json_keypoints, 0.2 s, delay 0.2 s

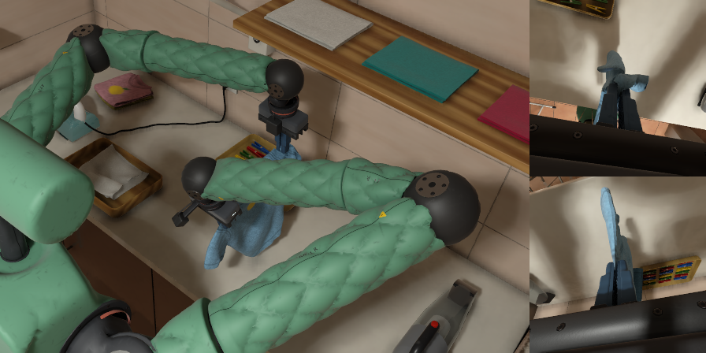R 538 -35 277, 37 0 -93, 1 100 1, 2. L 745 -37 382, 14 -1 -99, 0 -100 1, 4. Base. Camera -229 -648 1340, 61 41 -68, 62 -78 8
{"right": {"points": [494.0, -35.2, 388.7, 538.3, -46.3, 277.1, 538.5, -23.9, 277.3]}, "left": {"points": [728.2, -35.9, 500.9, 745.3, -48.7, 382.2, 745.4, -24.6, 382.1]}, "base": [0.0, 0.0, 0.000]}

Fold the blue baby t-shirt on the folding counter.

{"right": {"points": [521.2, -81.4, 411.5, 546.6, -91.4, 294.2, 546.8, -71.0, 294.3]}, "left": {"points": [747.0, -82.4, 474.9, 770.3, -95.8, 357.2, 770.4, -70.0, 357.1]}, "base": [0.2, 0.1, 0.000]}
